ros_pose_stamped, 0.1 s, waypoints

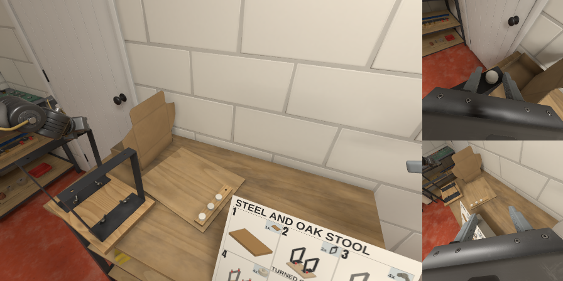R 482 -318 472, 58 58 -57, 71 -70 0, 70. L 683 627 292, 71 39 -59, 48 -88 0, 46. Base. Camera 136 16 724, 78 14 -60, 18 -98 0
right_pose: {position: {x: 0.4820, y: -0.3179, z: 0.4716}, orientation: {x: -0.818, y: -0.341, z: -0.427, w: 0.177}}
right_gripper: {position: 0.0698}
left_pose: {position: {x: 0.6829, y: 0.6273, z: 0.2924}, orientation: {x: -0.863, y: -0.220, z: -0.441, w: 0.113}}
left_gripper: {position: 0.0464}
base: {forward: 0.0000, left: 0.0000, turn_left: 0.000}

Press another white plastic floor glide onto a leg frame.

right_pose: {position: {x: 0.4820, y: -0.3180, z: 0.4709}, orientation: {x: -0.819, y: -0.345, z: -0.425, w: 0.174}}
left_pose: {position: {x: 0.6773, y: 0.6242, z: 0.3083}, orientation: {x: -0.863, y: -0.220, z: -0.441, w: 0.113}}
base: {forward: -0.0001, left: 0.0000, turn_left: 0.000}
